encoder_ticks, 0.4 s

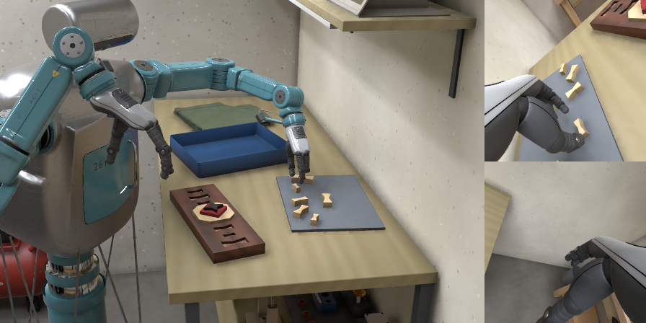R joints 98 60 -34 114 79 -115 42, 462 -329 1154, 0 0 -100, 100 0 0, 96, tips 15 -12 123, 21 106 124, 4 106 125. L joints 80 73 -73 100 99 -52 -25, 529 341 875, 1 -1 -100, -70 71 -2, 25, tips 15 -19 125, 15 -75 125, 6 -44 74. Torso joints 221. Base. Camera 1051 -1197 1588, -38 84 -38, 91 41 1
3166,2726,1667,3342,2948,735,2524,96,15,-12,123,21,106,124,4,106,125,2962,2883,1215,3180,3175,1455,1758,25,15,-19,125,15,-75,125,6,-44,74,221,0,0,2048

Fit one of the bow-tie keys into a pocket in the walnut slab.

3166,2726,1667,3342,2948,735,2524,96,15,-12,123,21,106,124,4,106,125,2954,2885,1213,3184,3165,1470,1761,25,16,-18,124,15,-74,125,6,-44,75,221,0,0,2048
